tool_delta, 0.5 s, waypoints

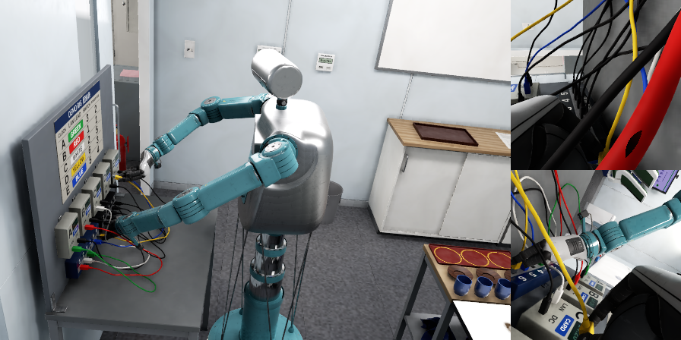R -418 886 1531, -88 31 -35, 37 0 -93, 3, tips 16 35 124, 16 60 125, 7 45 62. L -449 1072 1408, -72 69 4, -2 4 -100, 3, tips 15 -35 125, 16 -60 126, 7 -45 63. Base. Camera 1138, 5 46 88, 99 -10 0

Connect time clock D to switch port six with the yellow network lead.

R500500500500500500497t501507498i501493498m500500500 L497501503502500502497t502488497i502513495m500500500
